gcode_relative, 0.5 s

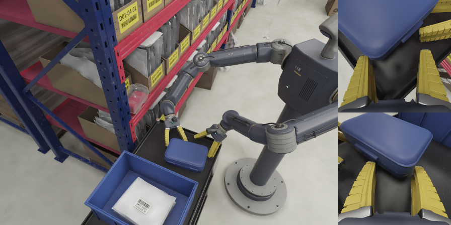R 727 -182 872, 18 85 -50, 97 -23 -4, 89. L 604 -94 878, 63 -9 -78, 5 -99 15, 110. Camera 1116 501 1959, -31 -62 -72, -89 45 -1

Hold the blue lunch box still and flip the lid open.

T1 G91 G1 X-15.3 Y21.8 Z-3.6 A-1.1 B0.0 C0.5 S88.2
T2 G91 G1 X10.3 Y-10.7 Z-0.4 A-0.9 B-0.3 C-4.1 S110.2
